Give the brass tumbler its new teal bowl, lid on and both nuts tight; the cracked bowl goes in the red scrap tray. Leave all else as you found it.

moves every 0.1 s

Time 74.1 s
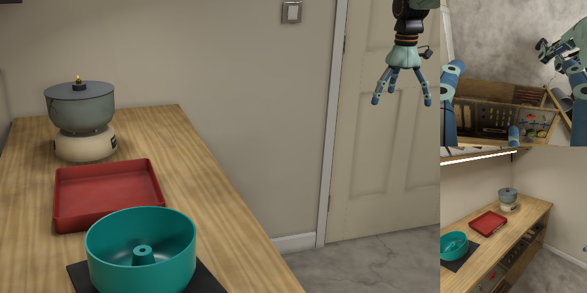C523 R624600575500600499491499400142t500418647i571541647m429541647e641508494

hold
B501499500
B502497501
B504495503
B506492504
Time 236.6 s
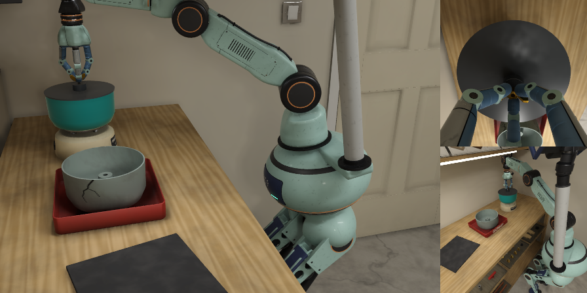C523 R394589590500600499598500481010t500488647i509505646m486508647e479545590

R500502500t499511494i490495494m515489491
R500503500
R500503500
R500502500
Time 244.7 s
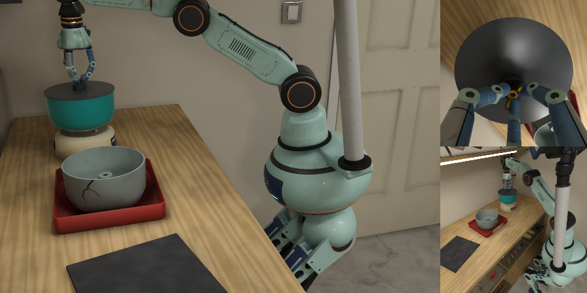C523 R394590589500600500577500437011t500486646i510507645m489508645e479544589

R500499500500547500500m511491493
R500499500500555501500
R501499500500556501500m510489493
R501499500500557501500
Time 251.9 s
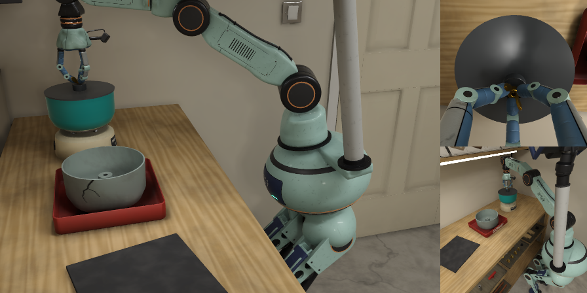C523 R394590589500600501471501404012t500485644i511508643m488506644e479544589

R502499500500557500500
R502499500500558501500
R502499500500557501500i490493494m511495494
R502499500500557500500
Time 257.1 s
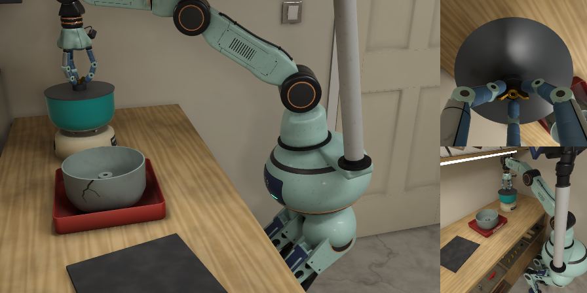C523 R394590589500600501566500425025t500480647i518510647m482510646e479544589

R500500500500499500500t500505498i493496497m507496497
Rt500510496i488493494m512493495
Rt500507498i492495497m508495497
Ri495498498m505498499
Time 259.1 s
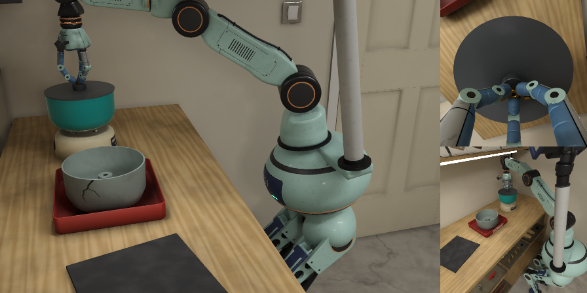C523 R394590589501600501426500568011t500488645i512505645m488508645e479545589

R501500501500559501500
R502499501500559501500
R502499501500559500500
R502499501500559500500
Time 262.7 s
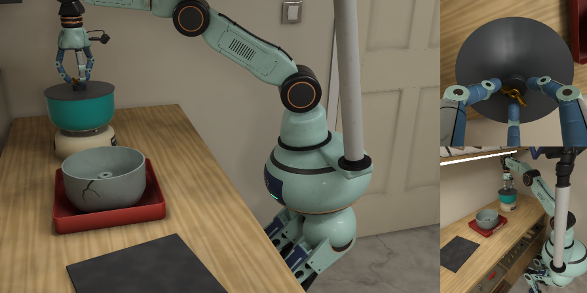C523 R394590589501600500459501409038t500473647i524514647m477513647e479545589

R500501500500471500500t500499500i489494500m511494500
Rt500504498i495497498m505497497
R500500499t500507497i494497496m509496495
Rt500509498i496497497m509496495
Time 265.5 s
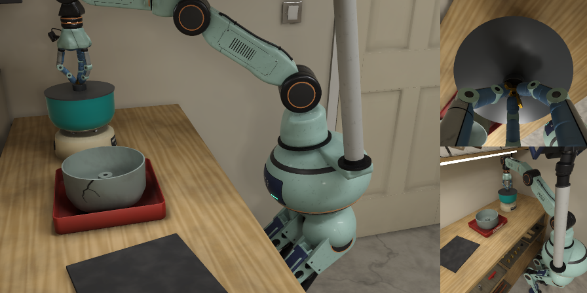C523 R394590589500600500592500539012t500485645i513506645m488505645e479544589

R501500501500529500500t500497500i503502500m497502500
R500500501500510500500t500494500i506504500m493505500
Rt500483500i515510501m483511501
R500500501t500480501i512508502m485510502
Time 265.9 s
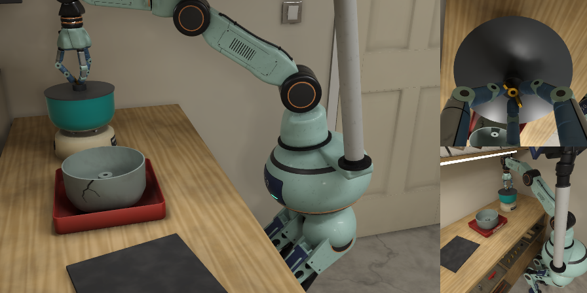C523 R394590589500600500599500514028t500478645i519510645m481510645e479544589

Rt500484501m490507502
Rt500496501i504502501m497503501
R500500500500492500500t500502500m499501500
R500500500500471500500t500504500i501501500
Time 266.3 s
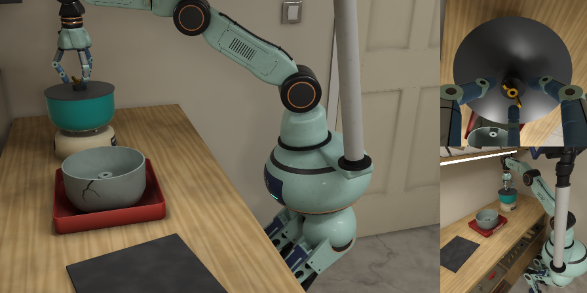C523 R394590589500600500599500516051t500464646i528516646m472516647e479544589

R500500500500451499500
R500500500500442499500
R499500500500442500500
R500500500500441500500
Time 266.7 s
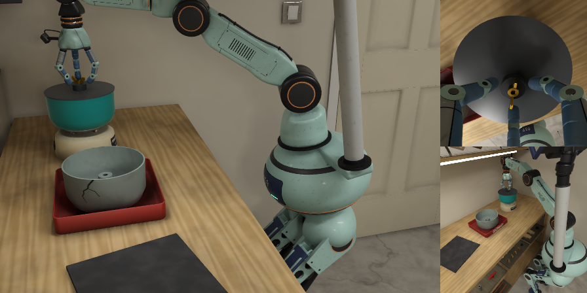C523 R394590589500600500556500583050t500467646i528517646m471517647e479544589

R501500500500441499500
R500500500500441499500
R499500500500441500500
R500500500500442500500
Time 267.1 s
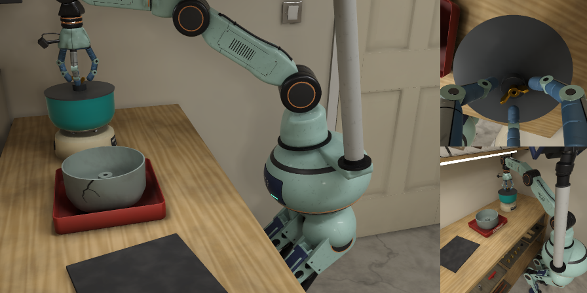C523 R394590589500600501472500596050t500467646i528517646m471517647e479544589

R501500500500442499500
R500499500500441499500
R499500500500441499500
R500500500500441499500
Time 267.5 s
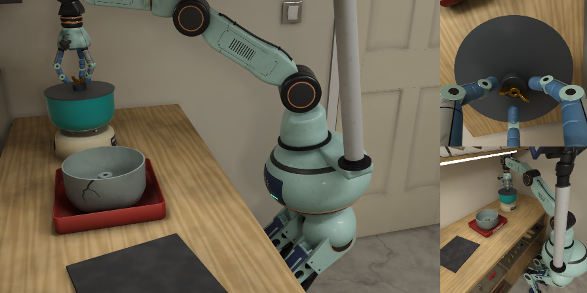C523 R394590589500600500408500539050t500467646i528517646m471517647e479545589

R500500500500442499500
R500500500500442500500
R500501500500442500500
R501500500500441499500
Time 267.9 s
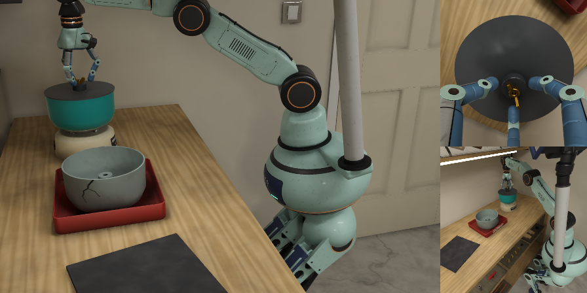C523 R394590589500600500411500455050t500467646i528517646m471517647e479544589

R500499500500441499500
R500500500500440499500
R500500500500441500500
R500500500500442500500
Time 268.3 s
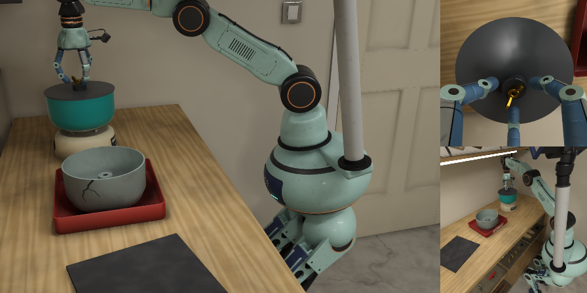C523 R394590589500600500478500402050t500467646i528517646m471517647e479544589

R500500500501442500500
R500500500501441499500
R500499500500449499500
R498500502500471500500
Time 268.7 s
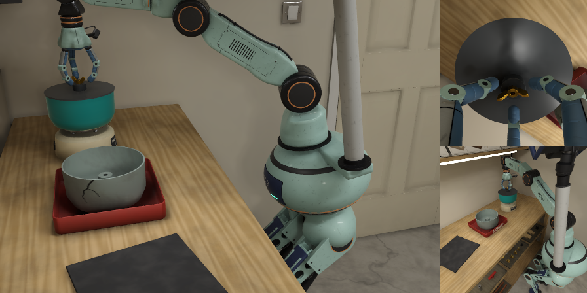C523 R394590589501600501558500419050t500467646i528517646m471517647e479545589

R496501505t500507500i493496500m507496500
R496500505500499500500t500511500i490494500m510494500
R497500503t500511500i490494500m510494500
Rt500504499i494496498m506496498
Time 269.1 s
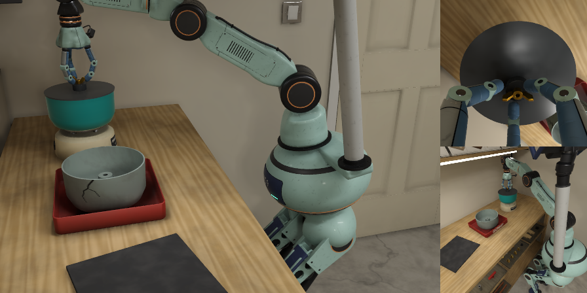C523 R393590591500600501565500424031t500477646i520512647m479512647e477548590

Rt500501500i499499500m501499500
Rt500505498i494496497m507496497
Rt500514495i484491492m517490492
Rt500499501i501501501m500500501
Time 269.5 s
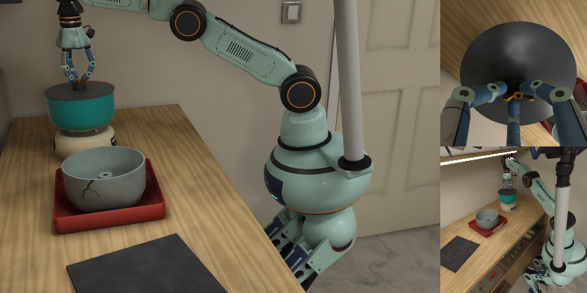C523 R393590591500600501564500424022t500480645i516509645m484509645e477548590

Rt500500501i499500500m503499499
Rt500493504i505504504m496504503
Rt500498501m497504502
R500501501500503500500i503502502
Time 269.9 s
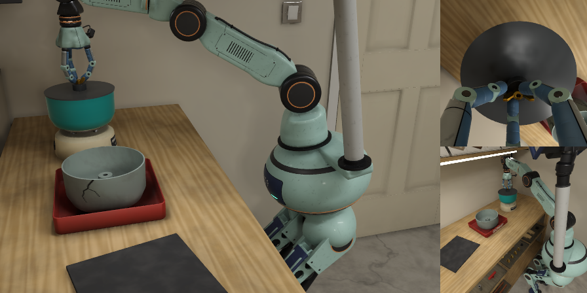C523 R393590591500600501564500423022t500480647i516509646m484509646e477548590

R501500501500512500500m498503501
R501499501500520500500m500501500
R502500501500524500500m500499500
R502501501500524500500
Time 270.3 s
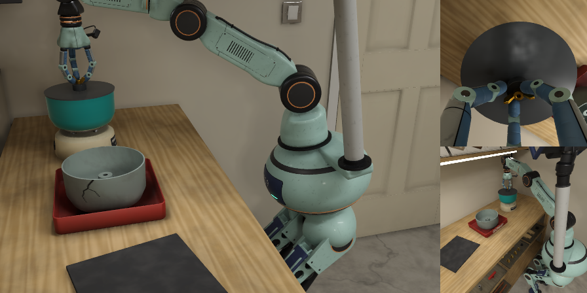C523 R393590591501600501543500410024t500480646i517510647m482511647e477547590

R502500501500524501500
R502499500500524501500
R502500500500524500500
R502500500500523500500m501499499
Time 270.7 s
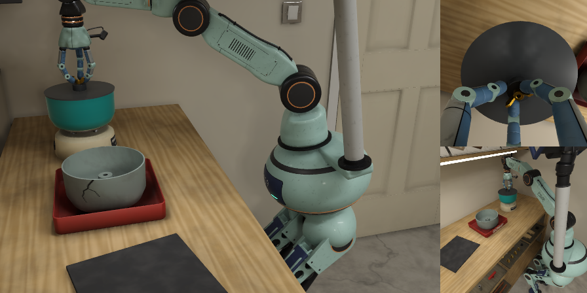C523 R394590592500600501508501400025t500480646i518509647m482511647e479545590

R502500500500524500500
R503500500500524500500m502498499
R502500500500524500500
R502500500500524500500m502497499
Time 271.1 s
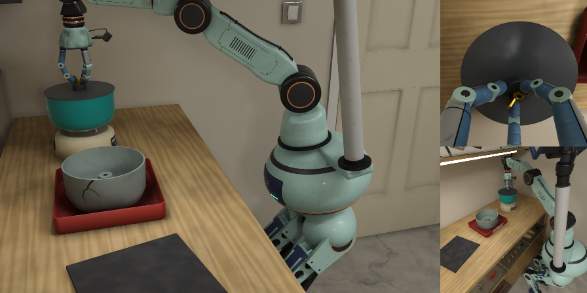C523 R395590591500600501472501404025t500480646i518509647m482512647e480543590

R502500500500524500500i499501500m503496499
R502500499500523500500
R502500499500523501500
R502500499500524501500i499502500m503495498
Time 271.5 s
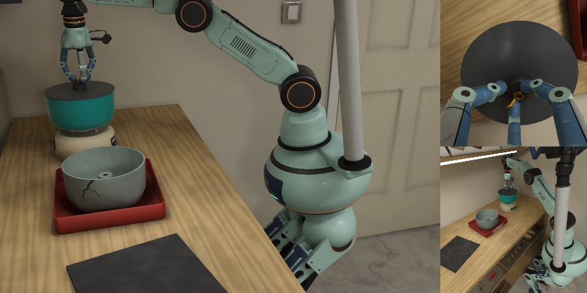C523 R395590591500600501444501417025t500480646i518509647m482512647e481541589

R502500499500524500500
R501501499500524500500i498502500m503494498
R501500499500524500500
R502500499500524500500m503493498
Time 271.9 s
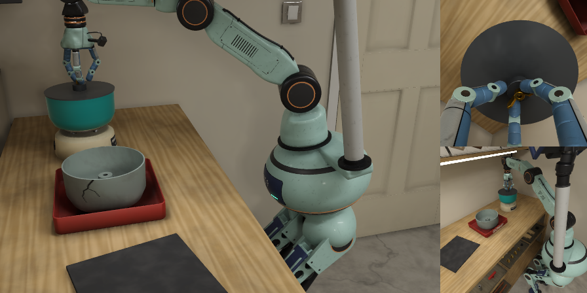C523 R396590591500600501418501442025t500480646i518509647m482512647e482540589

R501501499500525500500i497503499
R501500498500525500500i497504499m504492497
R501500498500524500500m504491497
R501500499500524500500i496505500m504490497
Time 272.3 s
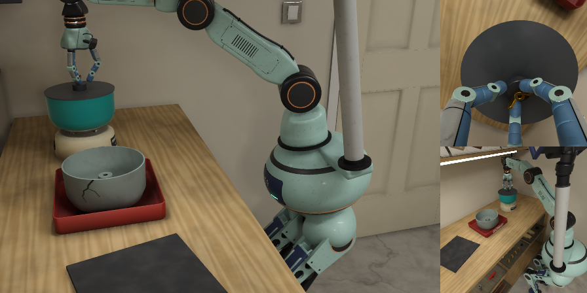C523 R396590590500600501402501479026t500480646i519507646m482514647e482540589

R501500499500525500500i496506500
R500501498500525500500i495507500m504488496
R500501498500525501500m504487496
R500501499500521501500m505486496
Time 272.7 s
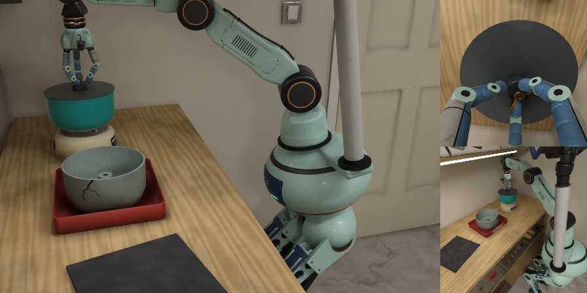C523 R396590589500600501401500515026t500480646i519505646m482515647e482540588

R501500500499513500500i495509500m505485495
Rm505484495
Ri495511500m506483495
Rm506482495
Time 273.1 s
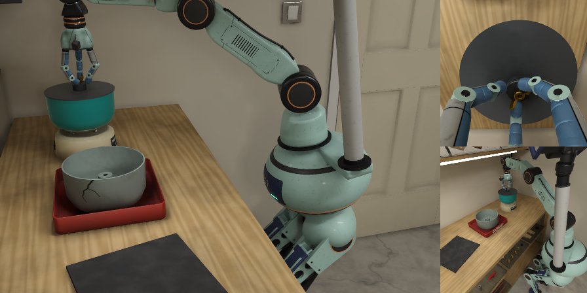C523 R396590588500600500403500526026t500480646i519504646m482515647e482540588

R500500500500500500500i494512500
Rm506481494
Ri494513501m506480494
Ri494514500m506479493
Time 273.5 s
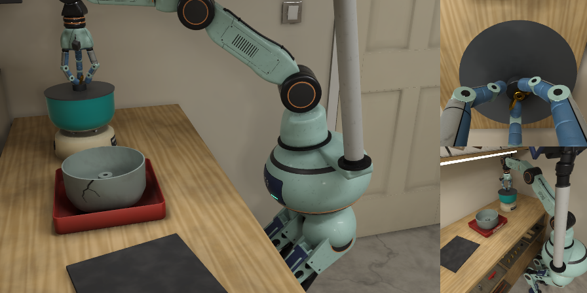C523 R396590588500600501403500525026t500480646i519504646m482514647e482540588

R501500500500498500500t500493500i500518500m501482494
R502500501500479499500t500482500i512526499m489488495
R502499501500461499500i515528499m486490495
R501499501500470499500t500489500i516527499m485492496
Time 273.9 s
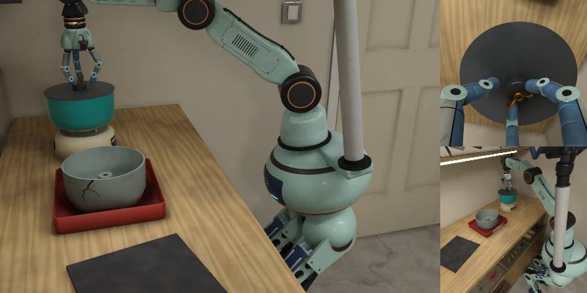C523 R396590588500600501400500503040t500469647i523515646m477510645e483540588

Ri510510499m488496497
R500500500500499500500i502494501m494506502
Ri498489502m500513504
Ri498488501m503513504
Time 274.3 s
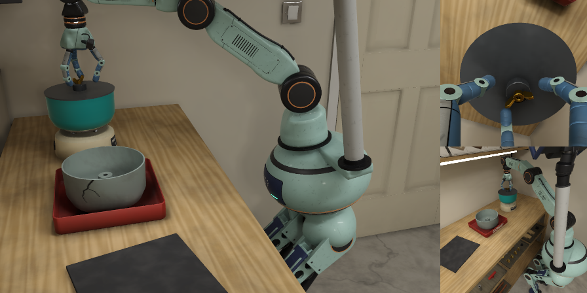C523 R397590589500600501401500485063t500462646i534527646m464510644e482540588

Rm503509502
Rm502504501
R499500500500500501500i500498500
R497496501500500506500
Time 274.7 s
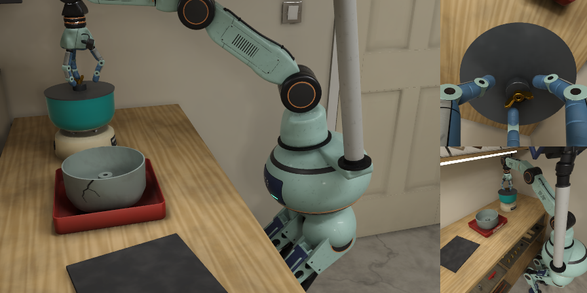C523 R396590589500600501401500485060t500462646i533520646m467519647e483540588

R498492502500500511500t500493500i505502500m495503500
R505490502500500512500t500482500i516509500m484509500
R514492502499501509500t500481500i516510500m483510500
R526496501499503505500i512507500
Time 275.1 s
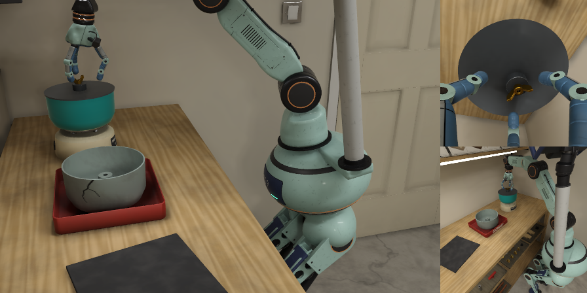C523 R397587589486599500402486485081t500451647i542524647m458524647e494527588

R535498500499505502500
R535497499499506501500
R530496499499506500500
R524496500499506500500
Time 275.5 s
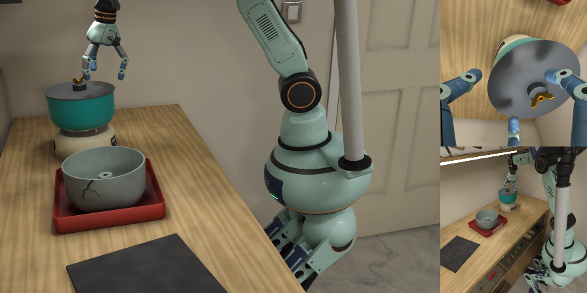C523 R412585589482598500402482494099t500442647i550529647m450529647e510516587

R523495500499506501500
R531496500498508503500
R541497499498510505500
R550498499497512506500
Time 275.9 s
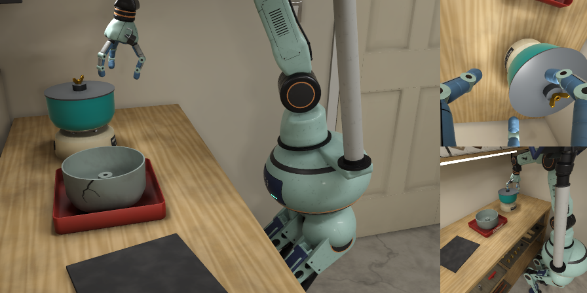C523 R425584590477597500403477507100t500442647i550529647m450529647e526509586

R553499500496512507500
R547500500497510506500
R539500500498508504500
R528500500498505503500
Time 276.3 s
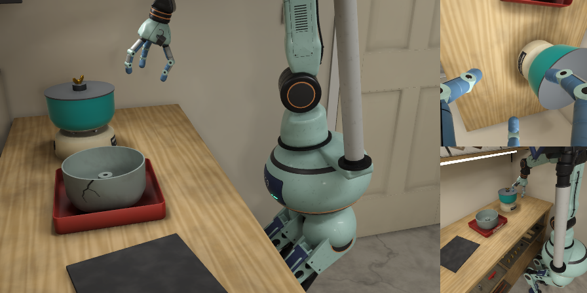C523 R443584589468595500407469521100t500442647i550529647m450529647e550504585

R519500500499502502500
R509500500
hold
hold
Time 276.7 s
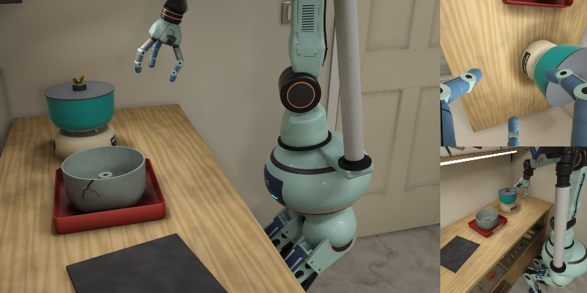C523 R450583590466594500409467525100t500442647i550529647m450529647e556504584

hold
hold
hold
hold
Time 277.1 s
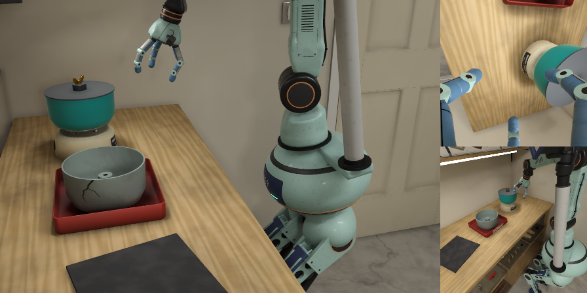C523 R450583590466594500409467524100t500442647i550529647m450529647e556504584

hold
hold
hold
hold
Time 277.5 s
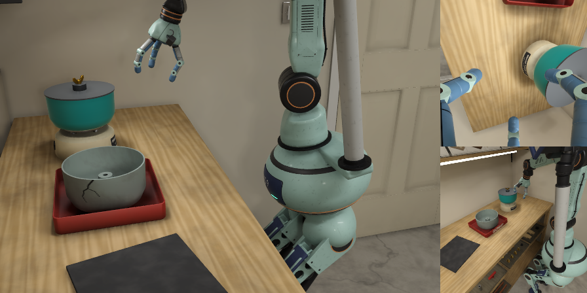C523 R450583590466594500409467524100t500442647i550529647m450529647e556504584

done
